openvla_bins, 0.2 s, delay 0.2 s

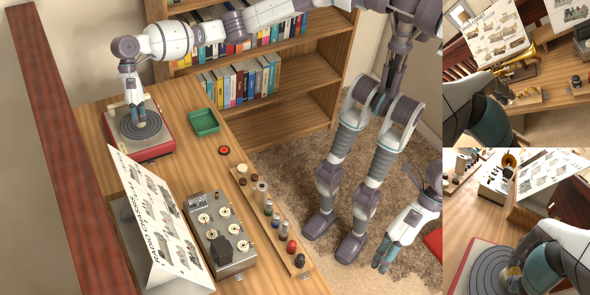R -299 -118 1789, -1 65 76, 13 75 -64, 14, tips 23 39 153, 34 74 154, 9 73 154. L 468 276 1344, 1 66 75, 68 -55 48, 119, tips 21 14 152, 30 -130 154, 6 -130 154. Base. Camera 1404, 0 -66 -75

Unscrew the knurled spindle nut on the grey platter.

128 127 128 129 78 69 0 127 127 128 128 128 128 128 128 128 128 128 128 128 128 128 255 128 128 128 128 128 128 128 128 128 128 128 128
